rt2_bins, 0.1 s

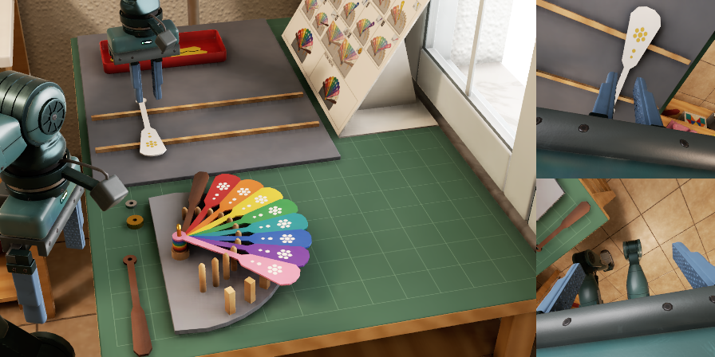R 385 -158 196, 0 0 -100, 0 -100 0, 110. L 321 420 93, 0 0 -100, -87 -49 0, 22. Base. Camera 715 -800 808, -12 81 -58, 99 15 0

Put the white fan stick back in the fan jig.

0 128 128 128 128 128 128 0 122 140 123 128 128 121 205 128 128 128
